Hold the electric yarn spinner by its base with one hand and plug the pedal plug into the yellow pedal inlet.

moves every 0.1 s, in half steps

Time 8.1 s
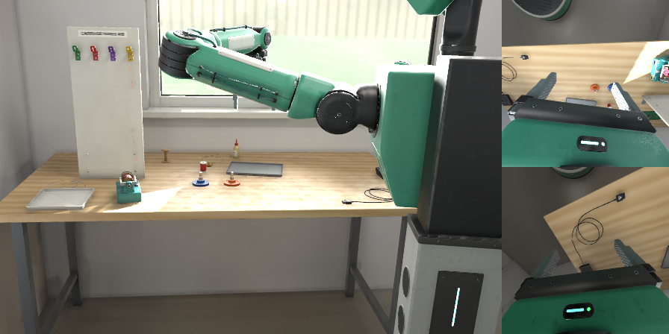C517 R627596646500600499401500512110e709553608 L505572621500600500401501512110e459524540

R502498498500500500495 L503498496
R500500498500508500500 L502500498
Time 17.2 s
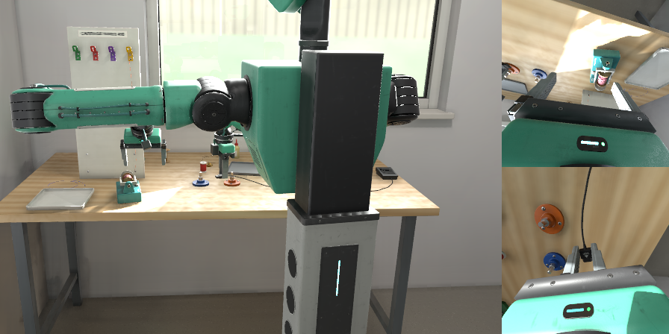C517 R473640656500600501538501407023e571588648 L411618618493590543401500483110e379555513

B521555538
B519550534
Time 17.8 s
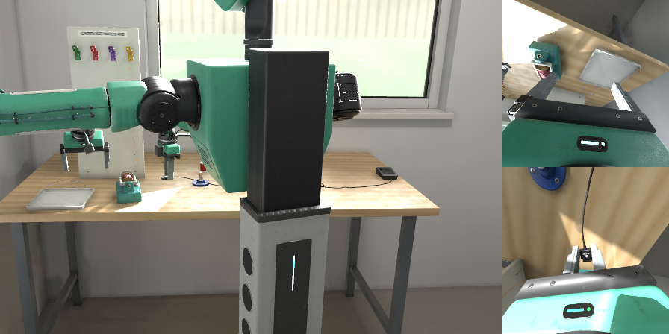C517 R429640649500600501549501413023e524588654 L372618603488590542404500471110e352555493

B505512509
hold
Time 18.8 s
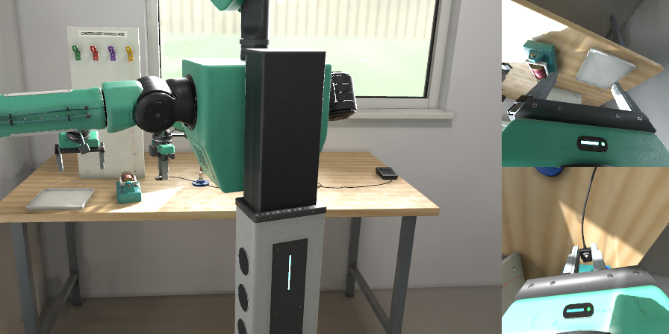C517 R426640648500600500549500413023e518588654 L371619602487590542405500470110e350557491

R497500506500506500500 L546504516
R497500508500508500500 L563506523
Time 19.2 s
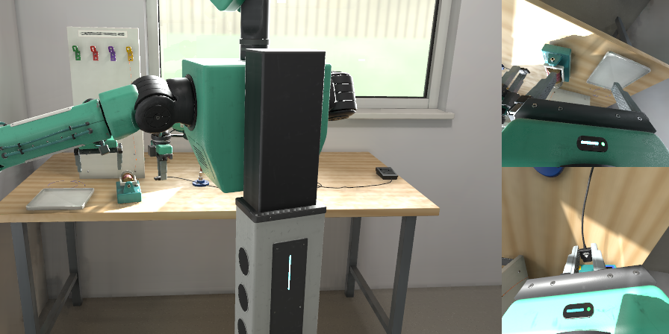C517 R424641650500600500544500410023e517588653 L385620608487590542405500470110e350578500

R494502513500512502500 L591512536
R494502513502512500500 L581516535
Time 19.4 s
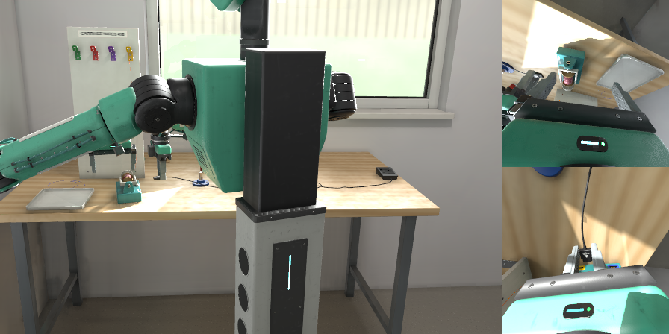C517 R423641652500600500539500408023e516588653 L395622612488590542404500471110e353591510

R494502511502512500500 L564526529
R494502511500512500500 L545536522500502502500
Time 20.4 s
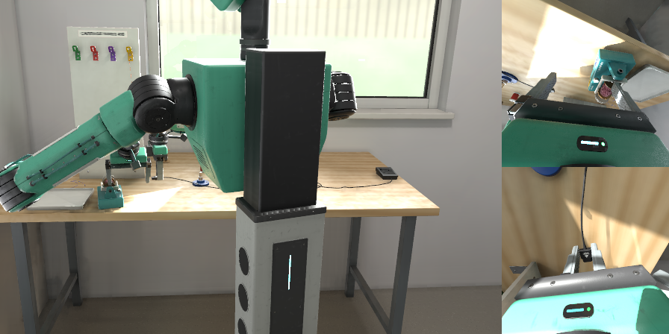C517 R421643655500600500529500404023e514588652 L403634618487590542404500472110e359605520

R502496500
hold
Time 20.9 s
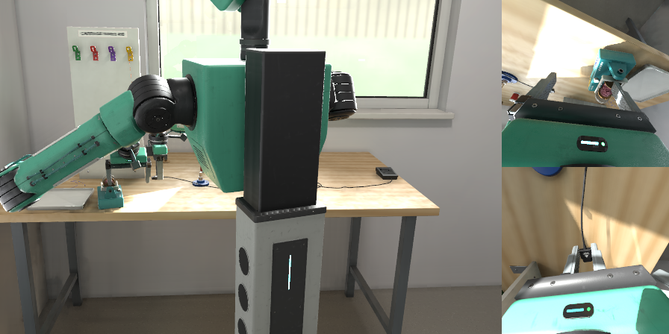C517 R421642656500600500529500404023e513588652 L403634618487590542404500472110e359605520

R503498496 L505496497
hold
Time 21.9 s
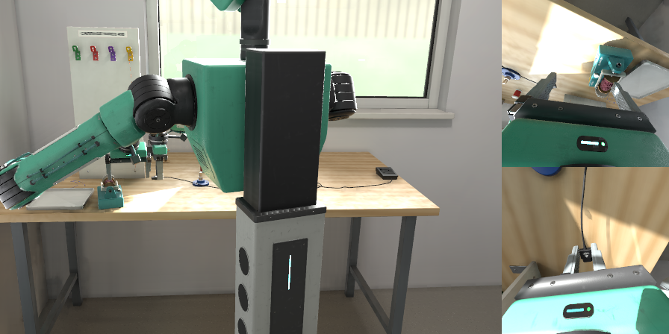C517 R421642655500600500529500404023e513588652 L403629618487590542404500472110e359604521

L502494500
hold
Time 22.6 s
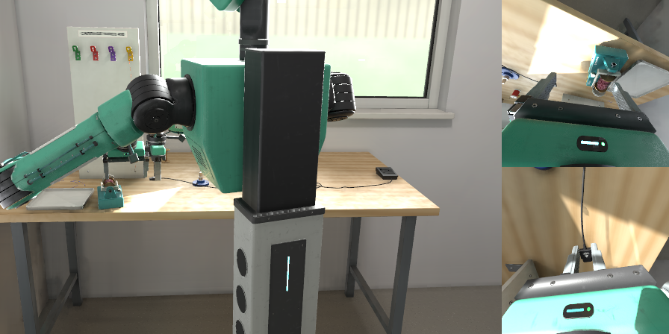C517 R418643652499600500530500405023e510588648 L400629614487590541404499471110e356604517

R495496491502500498500 B480532507
B484526506
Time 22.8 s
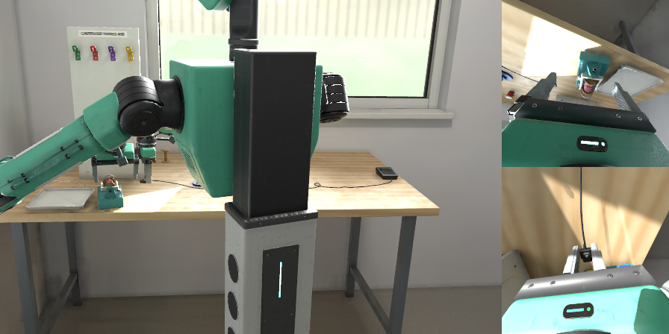C517 R411642643500600501531501405023e504588641 L393629605487590542405500470110e351603508

hold
hold
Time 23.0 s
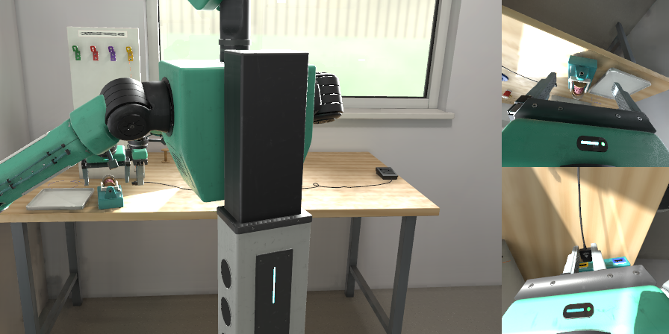C517 R407642638501600502531501405023e501588638 L390629600487590542405500469110e349604505

L510498510
hold
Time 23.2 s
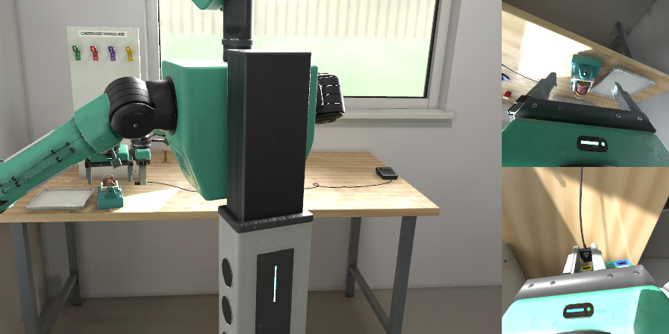C517 R409643641500600501531501405023e502588639 L392629603486590541405499470110e349604506

hold
hold
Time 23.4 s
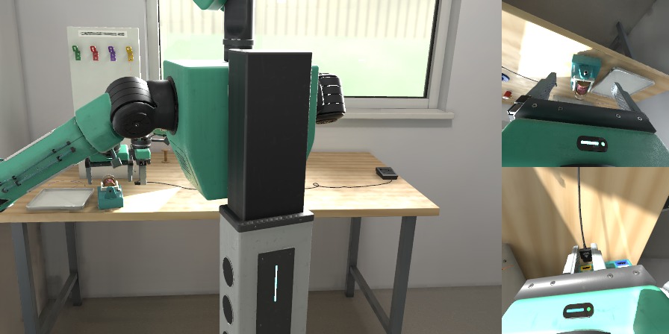C517 R408642640500600501531501405023e501588638 L391629602486590541405500469110e349604505

hold
hold
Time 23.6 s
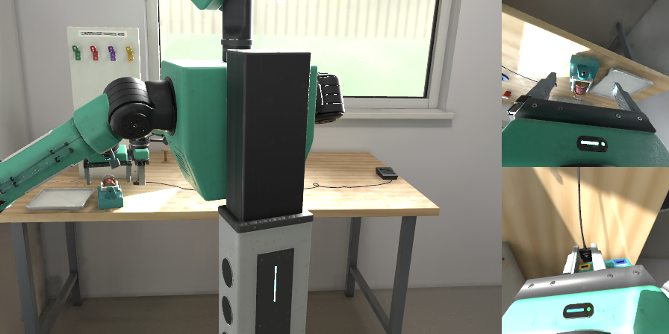C517 R408642640500600501531501405023e501588638 L391629602486590542405500469110e349604505

hold
hold
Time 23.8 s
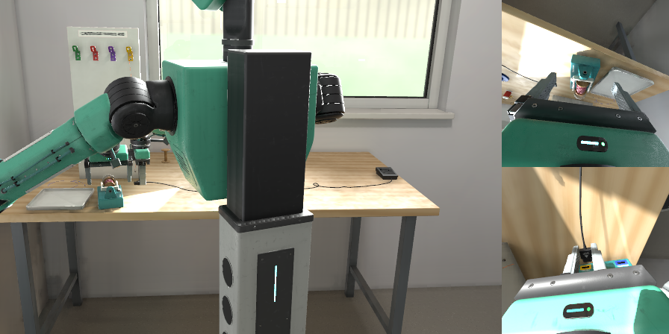C517 R409642640500600501531501405023e501588638 L391629602486590541405500470110e349604505

hold
R500500498 L502506502
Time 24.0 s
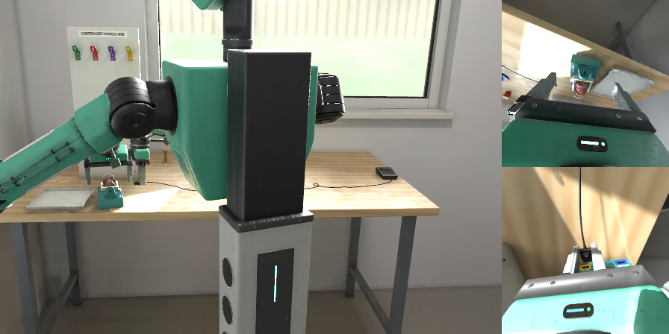C517 R408642640500600501531501405023e501588638 L391629602486590541405500470110e349604505

R498504502 L501516508
R496510501 L499530516
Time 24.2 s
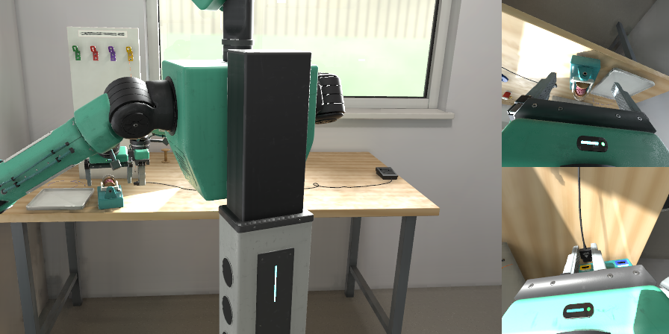C517 R408643640500600501531501405023e500588638 L391630603486590541405500470110e350604505

R492514501 L496540522
R489516502 L496548526
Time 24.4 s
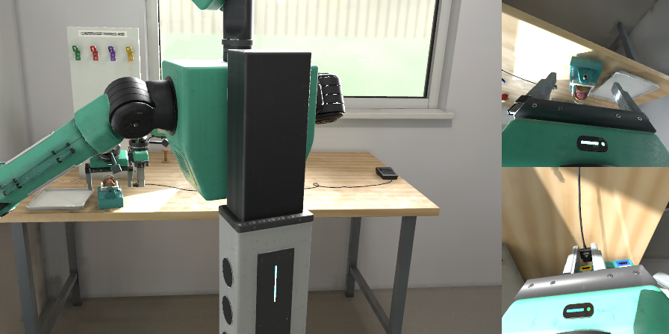C517 R407645641500600501531501405023e499588637 L391635606486590541405500470110e351606506

R487516502 L496552526502500500496
R488514500 L496550524
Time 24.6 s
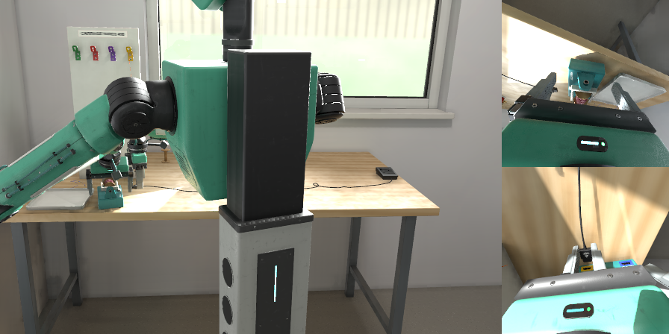C517 R405647641500600501531500405023e498589636 L390641609486590542405500469106e353609506

R488512500 L497542520
R490506498 L497532516
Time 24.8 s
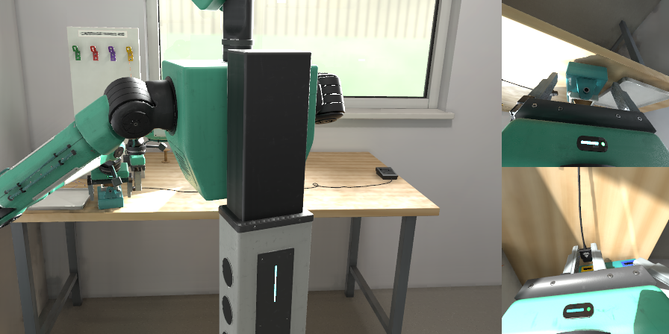C517 R404648641500600501531501405023e496589635 L389646611486590542405500470106e354611507

R492500497 L498522510
R496498497 L499514506
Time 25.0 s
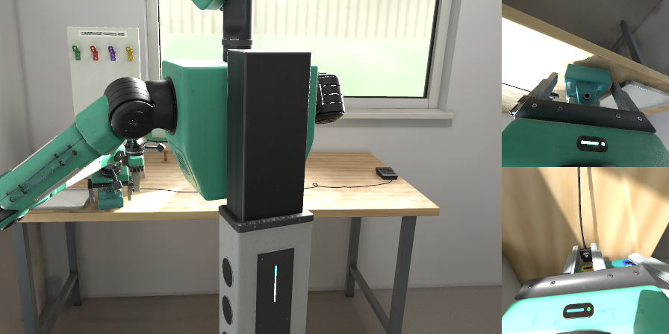C517 R403649641500600501531501405023e495589634 L389649612487590542405500470106e355612507

R498498498 L501508504
hold
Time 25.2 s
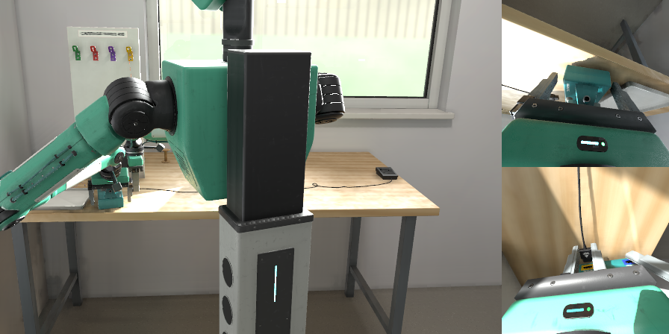C517 R402649641500600501531501405023e495589634 L389650613486590542405500470106e355612507

hold
L502498498500500500460
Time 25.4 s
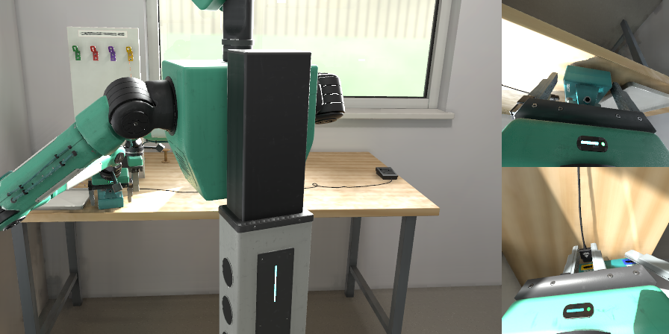C517 R402649641500600501531501405023e495589634 L389650613486590542405500470106e355612507

L502498498500500500460
L502498498500500500460
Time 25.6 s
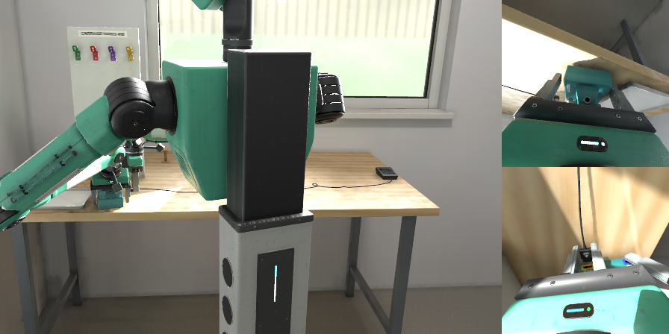C517 R402649641500600501531501405023e495589634 L389650613486590542405500469081e355612507

L502498498500500500479
hold
hold
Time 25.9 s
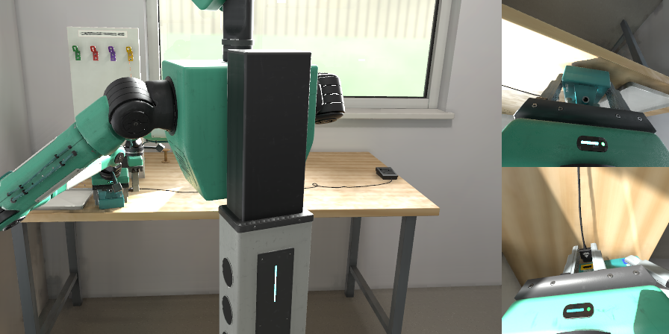C517 R402649641500600501531501405023e495589634 L389650613486590542405500469080e355612507

R498500500
R492502499
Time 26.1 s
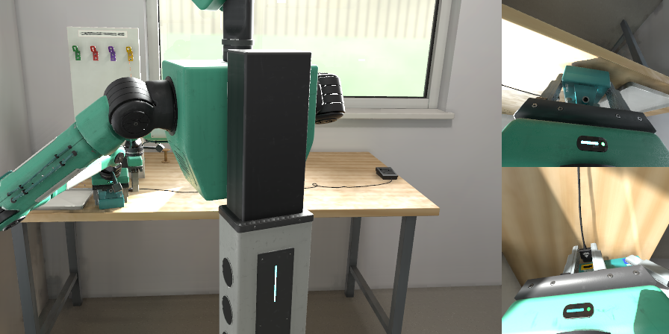C517 R401649641500600501531501405023e494589633 L389650613486590542405500469080e355612507

R488502500500498500500
R488502500
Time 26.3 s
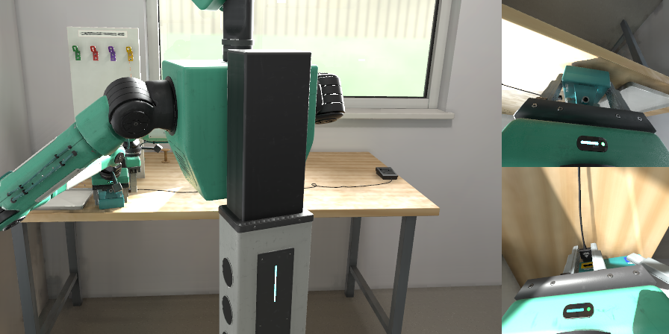C517 R400650641500600501532500405023e492589632 L389650613486590542405500469080e355612507

R492500499
R496498497
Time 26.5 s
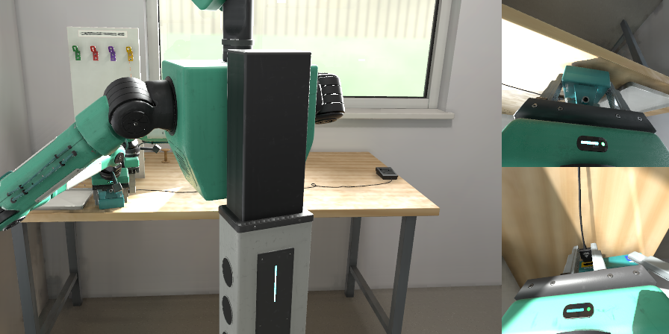C517 R399650641500600501532500405023e491588631 L389650613486590542405500469080e355612507

hold
R500498500
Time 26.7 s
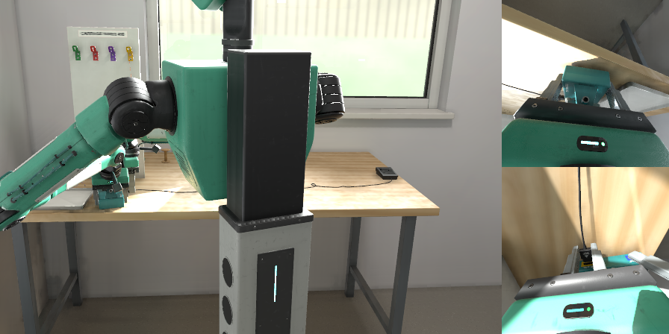C517 R399650641500600501532501405023e491588631 L389650613486590542405500469080e355612507

hold
R502498498
hold
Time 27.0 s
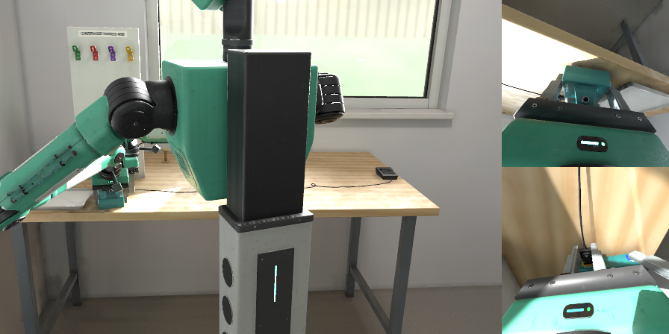C517 R398650641500600501532501405023e490588631 L389650613486590542405500469080e355612507

hold
R500498498
R499496496
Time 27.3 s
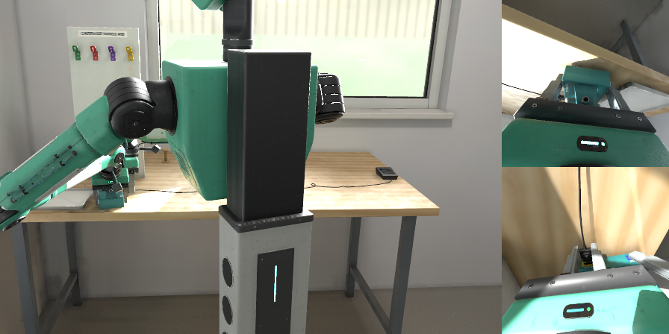C517 R398650641500600501532501405023e490588631 L388650613487590542405500469080e355612507

R497496495
R496498497
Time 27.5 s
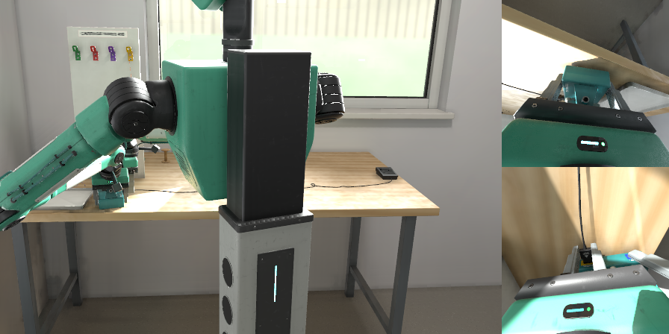C517 R398650640500600501532501405023e490588630 L388650613487590542405500469080e355612507

R494498497
R495496495
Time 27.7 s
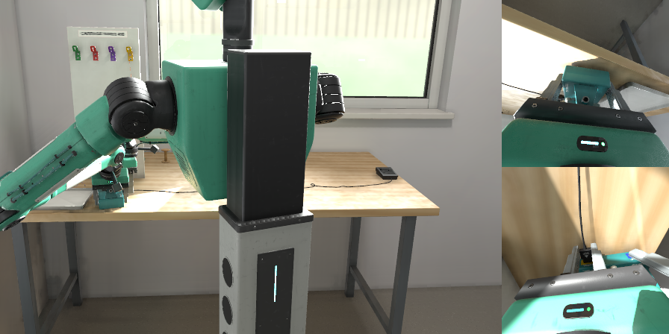C517 R397650640500600501532500405023e489588630 L388650613487590542405500469080e355612507

R495496495
R495498495 L502498500500500500500
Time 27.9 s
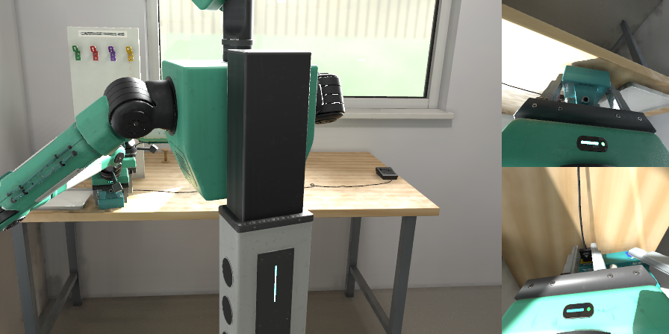C517 R396650640500600501532501405023e488587629 L388650613486590542405500469080e355612507

hold
R498498498500498502500
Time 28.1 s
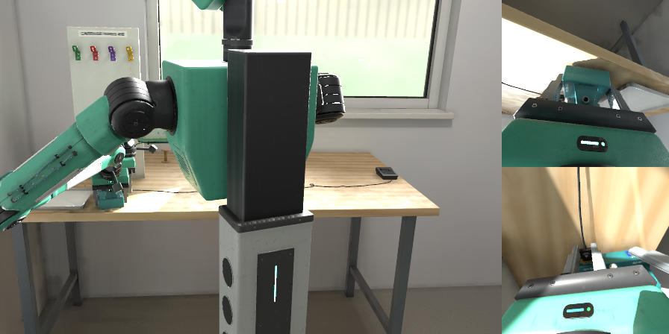C517 R396650640500600501532501405023e488587629 L388650613486590542405500469080e355612507

hold
hold
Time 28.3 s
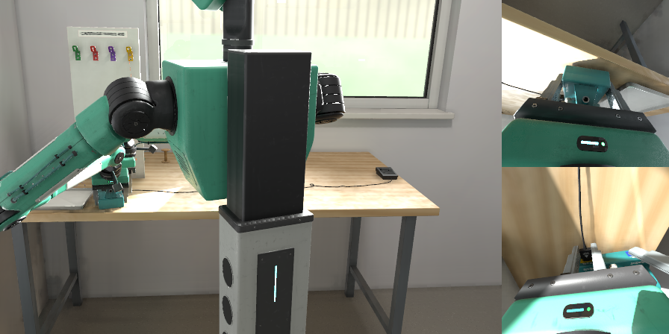C517 R396650640500600501533501405023e488587629 L388650613486590542405500468080e355612507

hold
R497498495 L504498501500504500500
R491498492 L506498501500506500500
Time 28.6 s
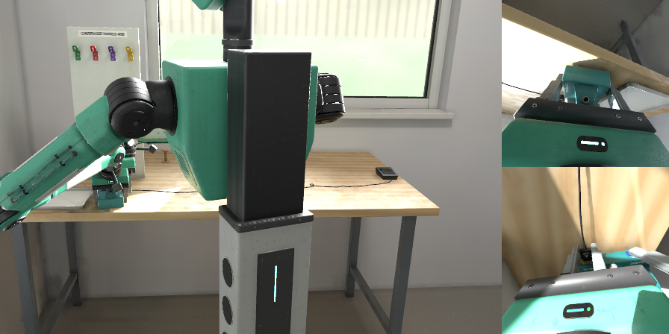C517 R396650640500600501533501405023e487587629 L388650613486590542405500469080e355612507

R487498492 L508498501500508500500
R485498491 L510498502500510500500
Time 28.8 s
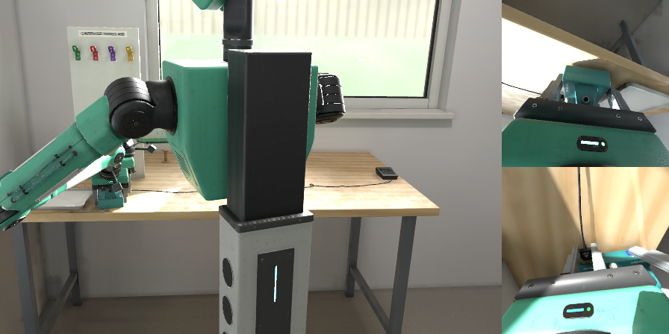C517 R395650640501600501532501405023e486587628 L388650613486590542405500469080e355612507

R483498491 L512498502500512500500
R482498489 L516498503500514498500
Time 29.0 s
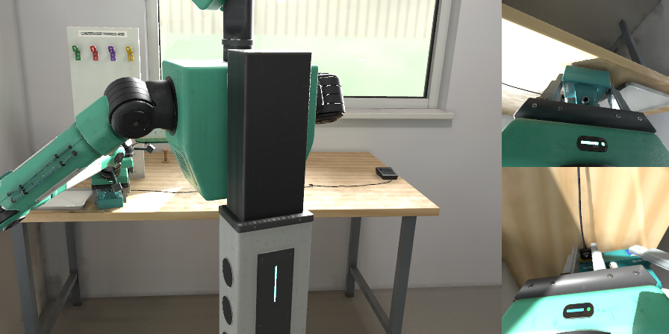C517 R394650640501600501532501405023e485586627 L388650613485590542405499469080e355612507

R486498489 L518498503500514498500
R484498489 L518498503500516498500
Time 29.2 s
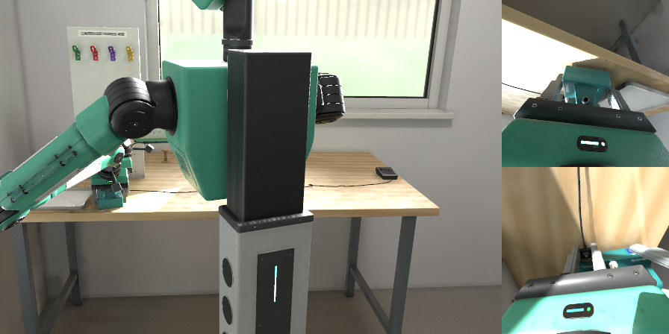C517 R394650640502600501533501405023e484586626 L388650613485590541405499469080e355612508

hold
hold
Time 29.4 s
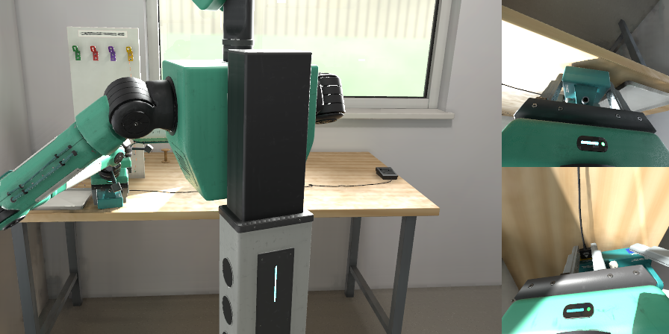C517 R393650640502600501533501406023e483586626 L388650613485590541405498470080e355612508

R492496488 L518498503501512496500
R495496491 L518498503501508496500
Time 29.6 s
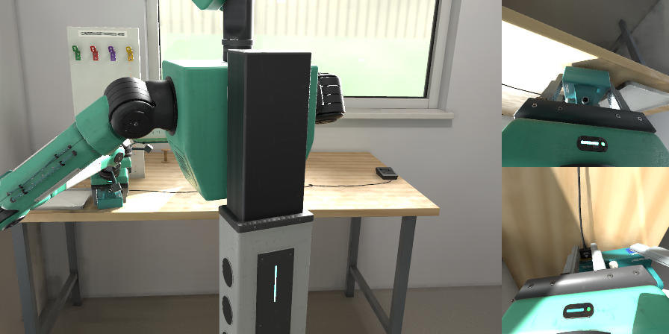C517 R393650640502600502533501406023e484586626 L388650613485590541405498470080e355612508

R501496492 L516498503503506496500
R505496493 L512498502503504496500
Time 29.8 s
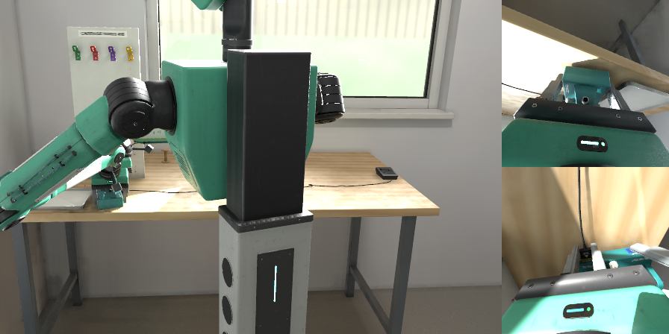C517 R393650640501600501533501406023e485586627 L388650613486590541405499470080e355612508

R507496495 L508498501500502498500
R509496497 L506496501500500498500
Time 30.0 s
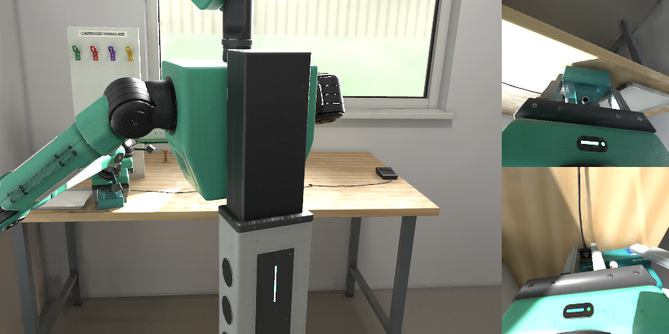C517 R394650640500600501532501405023e486587628 L388650613486590542405499469080e355612507

R511496498
R510496500 L502498498500500500500
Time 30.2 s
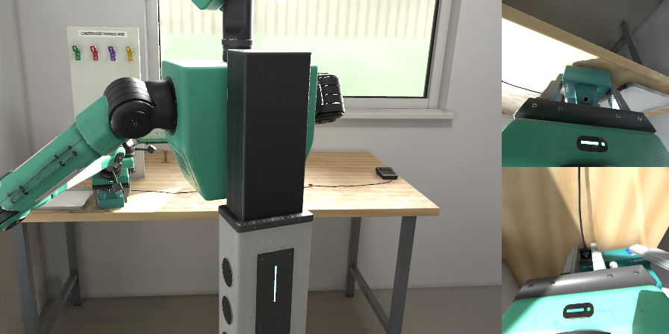C517 R395650640500600501532501405023e487587628 L389650613487590542405500469080e355613508

R506496499
hold
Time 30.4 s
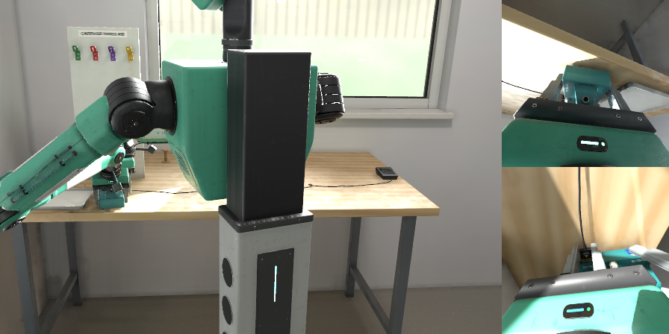C517 R395650640500600501532501405023e487587629 L389650613487590542405500470080e355612507

hold
R504496499500500500522 L500498498500498500525
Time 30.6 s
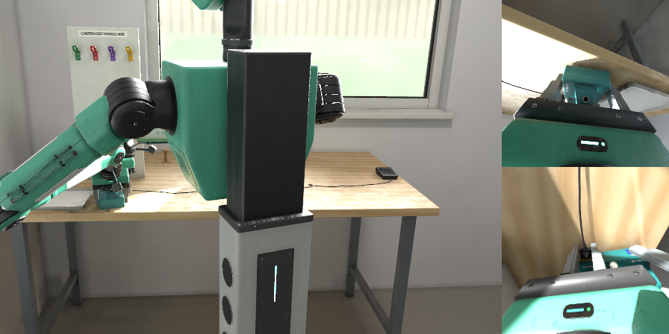C517 R395650640500600501532501405023e487587629 L389650613487590542405500470080e355612507

hold
R502496500
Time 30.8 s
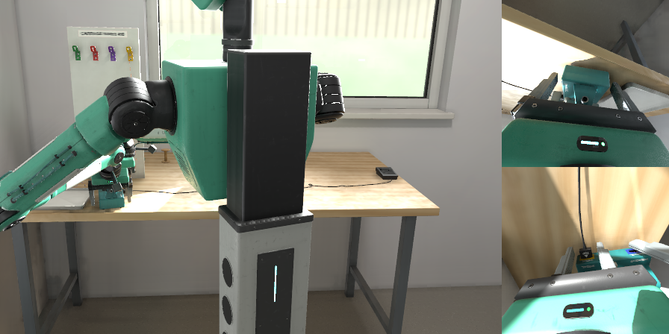C517 R395650640500600501532501405045e487587629 L389650613487590542405500469105e355612507

hold
hold
L502496498
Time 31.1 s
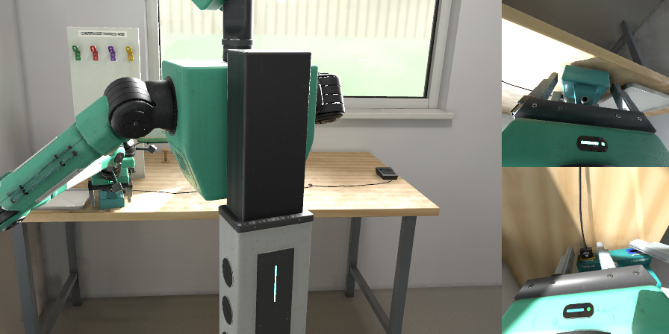C517 R395650640500600501532501405045e487587629 L389650613487590542405500469105e355612507

R504490499 L503486494
R510476500 L506470487
